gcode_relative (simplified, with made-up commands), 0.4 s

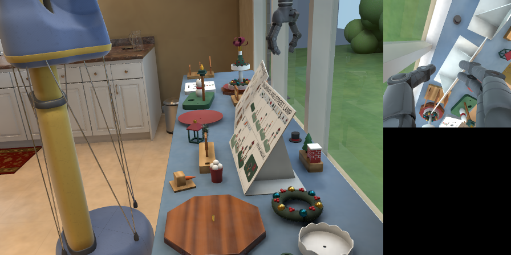R 812 -571 356, -1 1 -100, -98 19 1, 52, tips 0 -38 177, 15 36 178, -15 36 178. Base. Camera -252 -1685 570, 43 83 -35, 87 -48 -8

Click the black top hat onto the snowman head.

G91 G1 X-46.4 Y-98.1 Z-28.4 A0.0 B0.0 C17.6 S51.9
